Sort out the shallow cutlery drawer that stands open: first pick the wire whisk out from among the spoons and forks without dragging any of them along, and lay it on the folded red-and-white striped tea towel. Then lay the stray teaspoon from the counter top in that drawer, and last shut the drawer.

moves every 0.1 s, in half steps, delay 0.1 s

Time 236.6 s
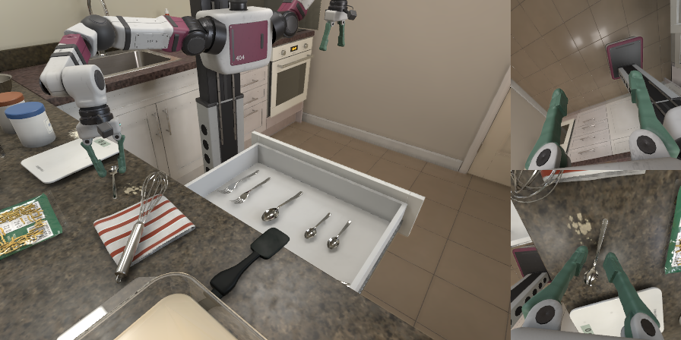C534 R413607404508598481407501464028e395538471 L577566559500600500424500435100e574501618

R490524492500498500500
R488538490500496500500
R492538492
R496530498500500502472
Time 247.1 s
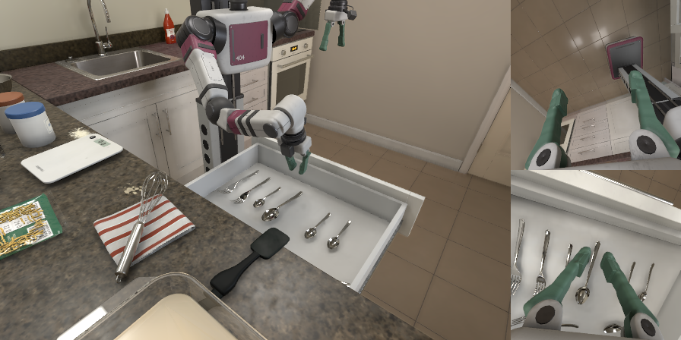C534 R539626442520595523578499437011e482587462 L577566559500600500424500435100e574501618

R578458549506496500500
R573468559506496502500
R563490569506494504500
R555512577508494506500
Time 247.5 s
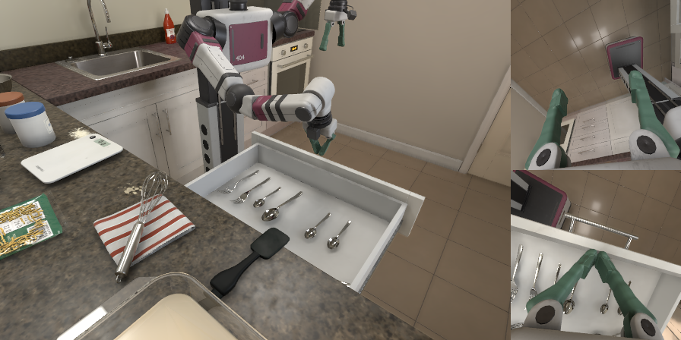C534 R556618454518594528580502440000e496579466 L577566559500600500424500435100e574501618

R543538576506494508500
R531558572504494508500
R517570564504494508500
R505576552504496508500
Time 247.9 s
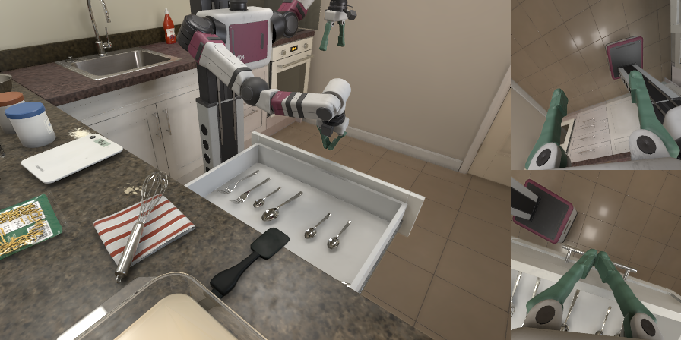C534 R565628470510594533582510444000e504580475 L577566559500600500424500435100e574501618

R494574534502496508500
R486566520500496506500
R484554510498498504500
R484540504
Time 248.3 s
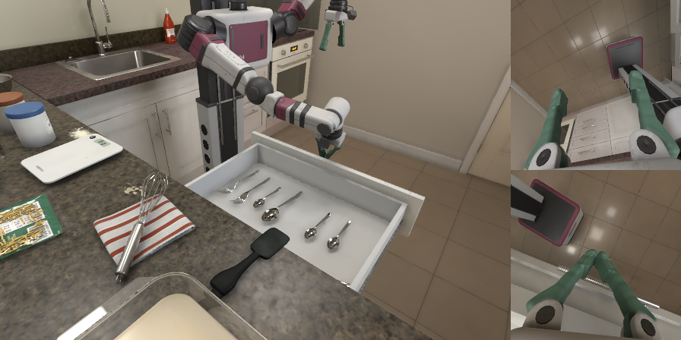C534 R564642477504594534583516447000e505581478 L577566559500600500424500435100e574501618

R490520502500500502500
R498506500
hold
hold
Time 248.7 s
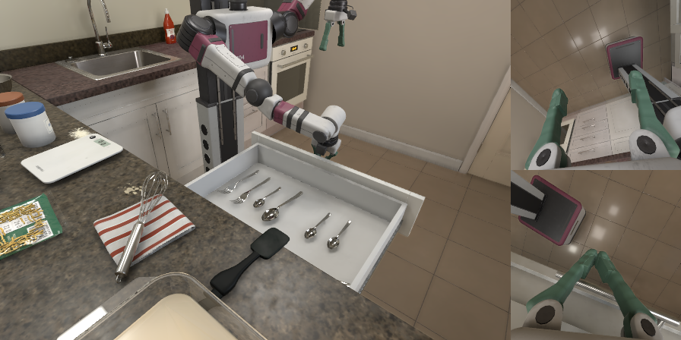C534 R561647478503594534583517447000e505582479 L577566559500600500424500435100e574501618

hold
hold
R490500490
R482500480500498498500
R474500470
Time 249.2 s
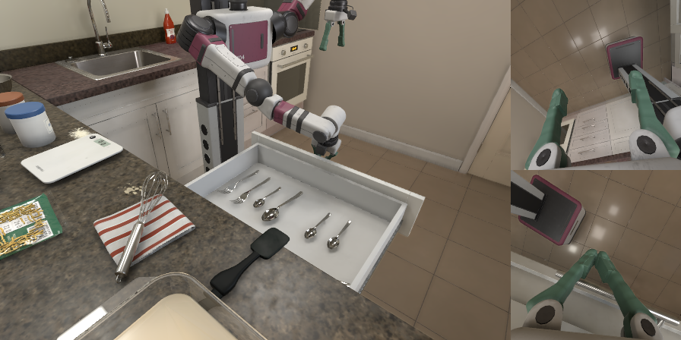C534 R560647476503594534583516447000e503584478 L577566559500600500424500435100e574501618

R468500462498500496500
R459500448496500492500
R451502441494500490500
R441502431490500490500
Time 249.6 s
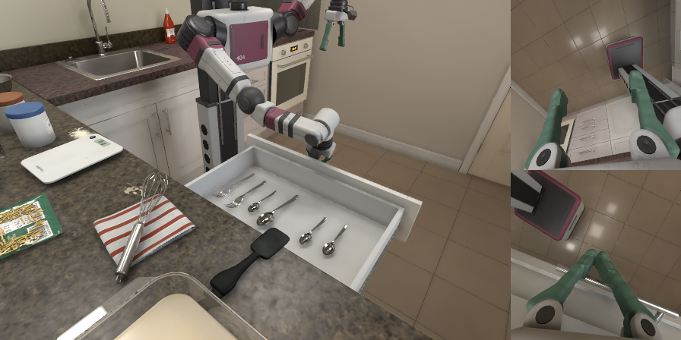C534 R554647467506595531584512447000e494591475 L578566559500600500424500435100e574501618

R435502423486500490500
R431502417480500490500
R431502415474500492500
R431502413470500492500
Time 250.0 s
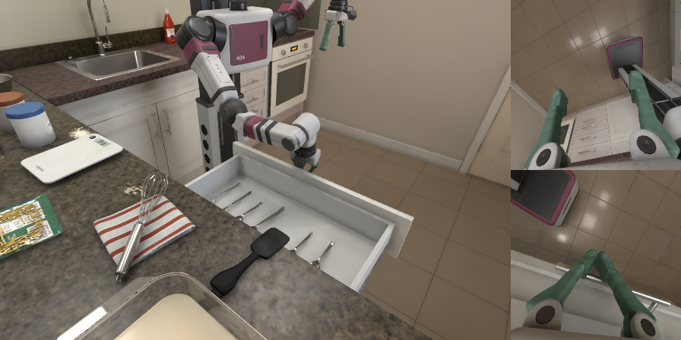C534 R539647450513597518585498447000e479599471 L577566559500600500424500435100e574501618

R429502407466500494500
R429502409466500494500
R431500409464500494500
R431500409464500496500
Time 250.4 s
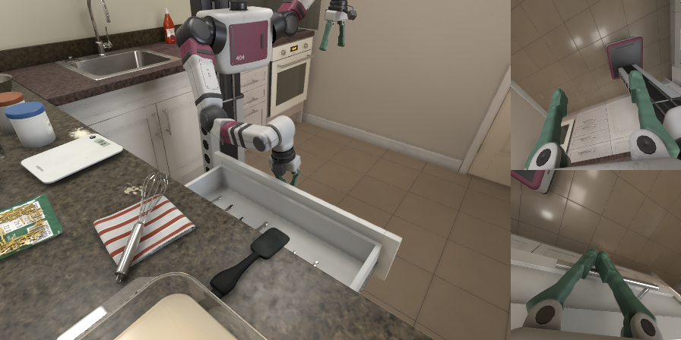C534 R524648431519598494584481449000e463602469 L577566559500600500424500435100e574501618

R431498409464500496500
R431496411462502496500
R433496413462502496500
R437496419464500496500
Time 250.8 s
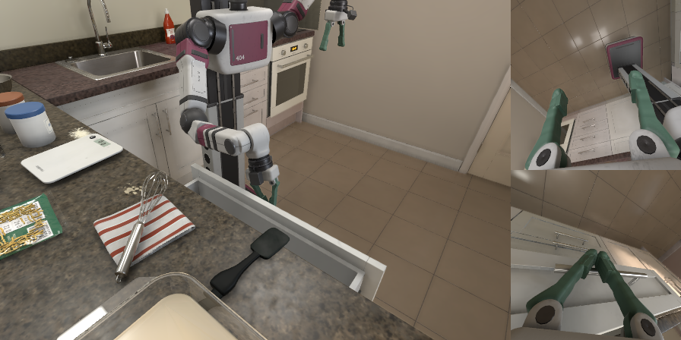C534 R509648411522592466583464457000e448602467 L577566559500600500424500435100e574501618

R441496425466500498500
R447496435470502498500
R455496446474502498500
R462498456478500498500
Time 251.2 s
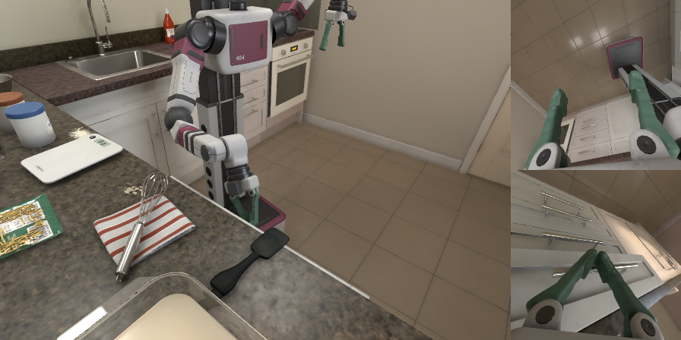C534 R497647395524580445582453466000e439601467 L577566559500600500424500435100e574501618

R468498464482500498500
R476498472488502498500
R482498478490502500500
R492500490
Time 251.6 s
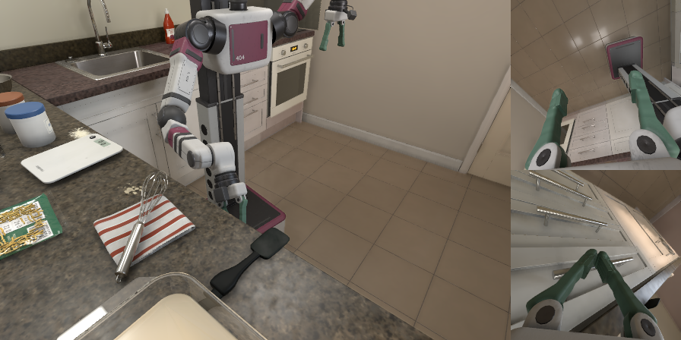C534 R491646388525573436581448472000e436600467 L577566559500600500424500435100e574501618

hold
hold
hold
hold
R512494516506500500540
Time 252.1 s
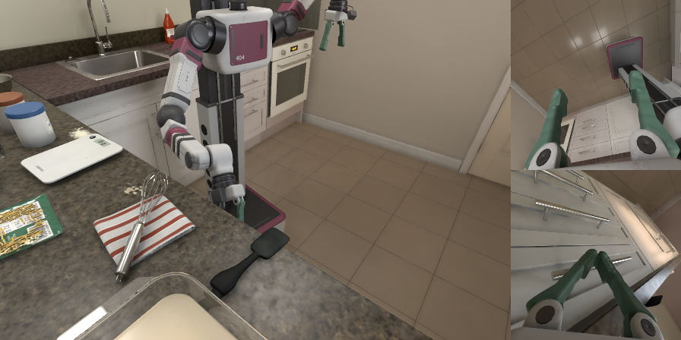C534 R490646387524572435581448473000e436600467 L577566559500600500424500435100e574501618

R526486534514500502540
R540478548520500504540
R547474558524500506540
R551470563528502506540
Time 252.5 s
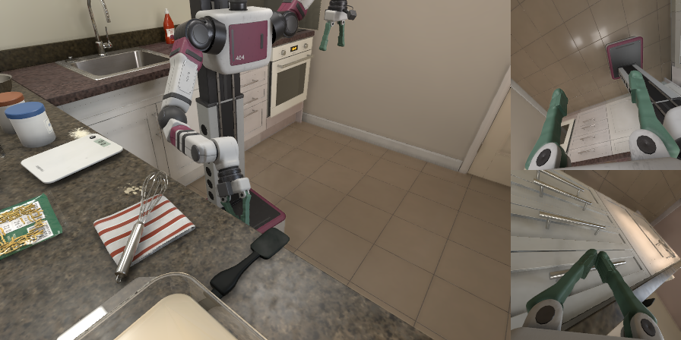C534 R495644394523578441582452468000e438600467 L577566559500600500424500435100e574501618

R551472563528502506540
R545474556524500506540
R537478550522500504540
R530482540518500502539
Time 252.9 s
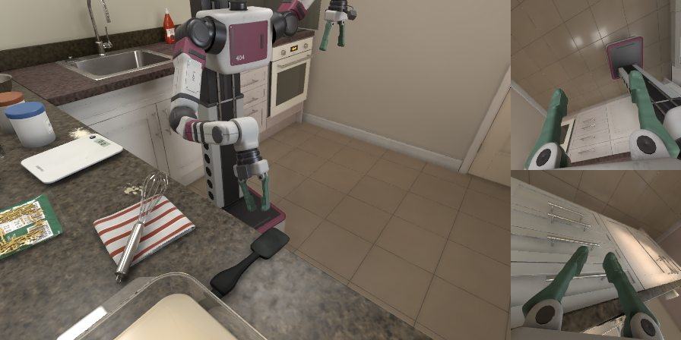C534 R505638407519588457583462460031e447600465 L577566559500600500424500435100e574501618

R524486528514500502500
R514494516508500502500
R504498504
hold
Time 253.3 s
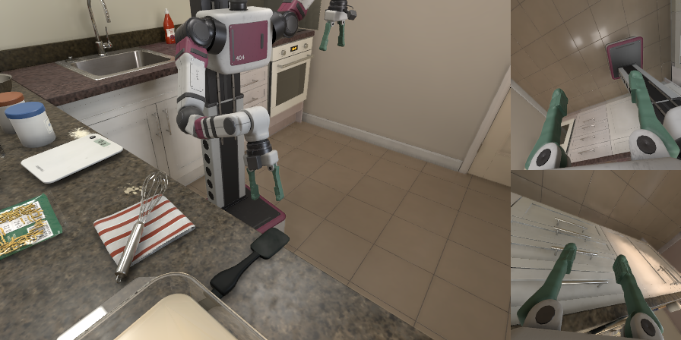C534 R511635413517592466584468456067e452599464 L577566559500600500424500435100e574501618

hold
hold
hold
hold
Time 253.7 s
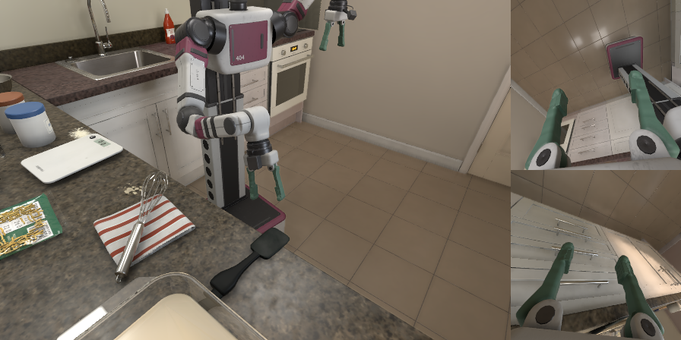C534 R510635413517592466584468456070e452599464 L577566559500600500424500435100e574501618

hold
hold
hold
hold
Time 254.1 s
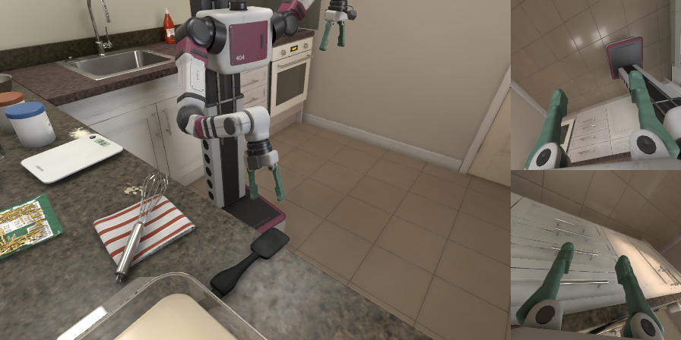C534 R510635413517592466584468456070e452599464 L577566559500600500424500435100e574501618

hold
hold
hold
hold
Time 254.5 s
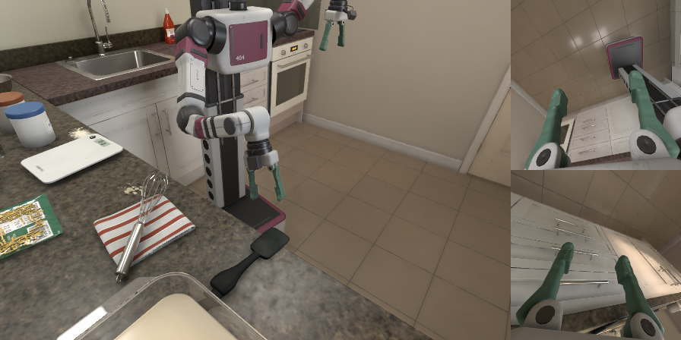C534 R510635413517592466584468456070e452599464 L577566559500600500424500435100e574501618

done
